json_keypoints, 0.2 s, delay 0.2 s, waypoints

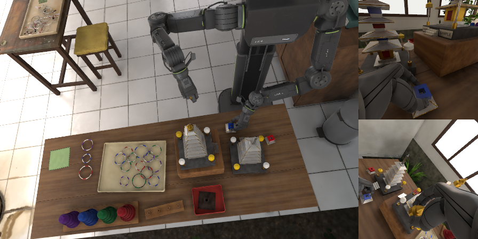R 372 -373 1172, 0 0 -100, 89 45 0, 18, tips 12 24 104, 19 54 105, 6 55 105, -9 36 47, -18 35 43. L 382 -185 833, -1 -64 -77, -100 1 0, 15, tips 13 -20 104, 13 -57 105, 6 -36 60, -8 -34 53, -18 -33 48. Base. Camera 892 -304 2073, -41 -13 -90, -1 99 -14
{"right": {"points": [372.4, -373.7, 1292.0, 355.1, -381.8, 1172.0, 389.0, -364.8, 1172.0], "thumb": [12.4, 23.9, 103.9], "index": [19.4, 53.8, 104.9], "middle": [5.6, 55.2, 104.8], "ring": [-8.9, 36.0, 46.6], "little": [-18.3, 35.0, 42.7]}, "left": {"points": [382.9, -108.3, 924.5, 364.8, -185.2, 832.6, 399.4, -185.6, 832.6], "thumb": [12.8, -19.5, 104.4], "index": [12.6, -57.3, 105.3], "middle": [5.6, -36.2, 59.9], "ring": [-8.0, -34.2, 53.2], "little": [-17.9, -33.1, 48.4]}, "base": [0.0, 0.0, 0.000]}

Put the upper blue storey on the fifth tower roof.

{"right": {"points": [372.2, -372.2, 1292.3, 361.9, -377.7, 1172.3, 382.3, -367.4, 1172.3], "thumb": [12.7, 35.5, 100.9], "index": [19.4, 47.8, 102.9], "middle": [4.6, 48.2, 102.8], "ring": [-9.1, 36.3, 46.3], "little": [-17.8, 34.5, 43.1]}, "left": {"points": [394.8, -102.7, 1001.9, 385.0, -179.6, 909.8, 405.1, -179.6, 909.9], "thumb": [13.8, -33.5, 101.4], "index": [14.7, -44.2, 101.7], "middle": [5.6, -36.3, 55.2], "ring": [-8.0, -34.2, 51.2], "little": [-16.9, -33.1, 46.4]}, "base": [-0.3, 0.5, 0.000]}
